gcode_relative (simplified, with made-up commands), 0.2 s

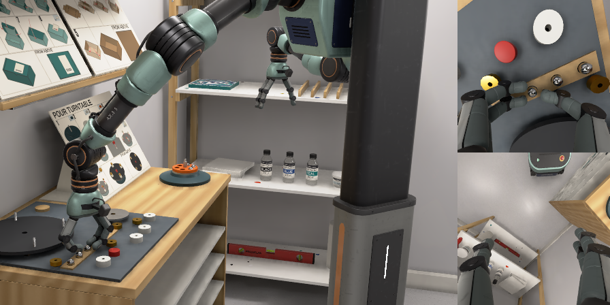R 593 -180 227, 0 0 -100, 0 100 0, 126, tips 0 -75 146, 12 74 147, -12 74 147. L 111 683 14, 0 0 -100, -26 96 0, 18, tips 0 18 129, 12 -17 131, -12 -17 130. Base. Camera -1189 1091 595, 83 -50 -25, -51 -86 3

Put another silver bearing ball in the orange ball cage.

T2 G91 G1 X-0.1 Y-0.1 Z-1.3 A0.0 B0.0 C0.0 S17.9
